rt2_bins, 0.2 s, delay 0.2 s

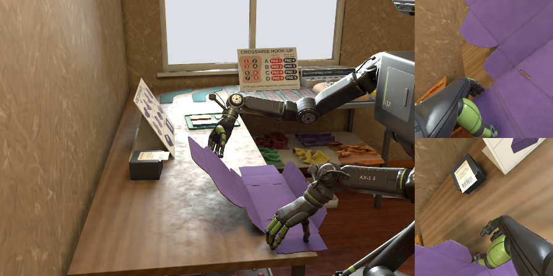R 644 -226 868, 8 93 -35, 58 -33 -74, 44, tips 15 21 125, 21 73 126, 4 88 125, -12 74 122, -28 76 109. L 501 240 775, 0 0 -100, -100 0 0, 83, tips 14 3 124, 21 -96 125, 4 -96 125, -12 -97 122, -27 -96 107. Base. Camera 802 1171 1447, -8 -93 -36, -100 9 -2

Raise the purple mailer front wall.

0 132 149 127 136 130 122 193 129 142 124 128 121 126 128 130 128 128 128 128 128 128 128 127 128 127 128 128 128 36 128 128 128 128 128 128 128 128 128 128 128 128 128 128 128 128 128 128
